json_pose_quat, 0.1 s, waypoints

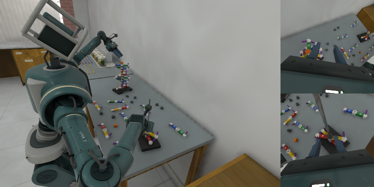R 390 -209 901, 49 53 -70, 73 -68 0, 44. L 479 413 1131, 55 -46 -70, -64 -77 0, 44. Base. Camera 69 -749 1429, 41 78 -46, 89 -45 4
{"right": {"position": [0.390, -0.209, 0.901], "rotation": [0.157, -0.844, -0.369, -0.358], "gripper": 0.044}, "left": {"position": [0.479, 0.413, 1.131], "rotation": [0.133, 0.866, -0.313, 0.366], "gripper": 0.044}, "base": [0.000, 0.000, 0.000]}

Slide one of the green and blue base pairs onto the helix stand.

{"right": {"position": [0.375, -0.211, 0.911], "rotation": [0.169, -0.831, -0.396, -0.353]}, "left": {"position": [0.479, 0.412, 1.131]}}
